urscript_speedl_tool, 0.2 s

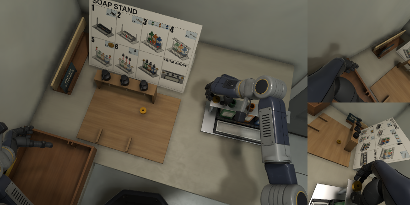R 215 929 359, 1 100 0, -83 1 55, 29, tips 15 25 124, 24 68 125, 6 68 125, -10 40 66, -21 39 59. L -375 875 211, 60 75 30, 75 -39 -53, 96, tips 15 12 123, 21 -106 124, 4 -106 125, -13 -107 122, -28 -104 102. Base. Camera 1072, -1 94 35, 100 1 0

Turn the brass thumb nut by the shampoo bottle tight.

speedl(in_tool([0.000, 0.007, -0.005, -0.02, 0.01, -1.48]), a=5) # right
rq_move(198) # right
set_thumb([0.004, 0.026, 0.000]) # right
set_index([0.000, -0.025, 0.000]) # right
set_middle([0.000, -0.027, -0.001]) # right
set_ring([0.000, 0.000, 0.000]) # right
set_little([0.000, 0.000, 0.000]) # right
speedl(in_tool([0.001, -0.001, 0.001, 0.00, 0.00, 0.00]), a=5) # left
rq_move(0) # left
set_thumb([0.000, 0.000, 0.000]) # left
set_index([0.000, 0.000, 0.000]) # left
set_middle([0.000, 0.000, 0.000]) # left
set_ring([0.000, 0.000, 0.000]) # left
set_little([0.000, 0.000, 0.000]) # left
set_base([0.000, 0.000, 0.00])
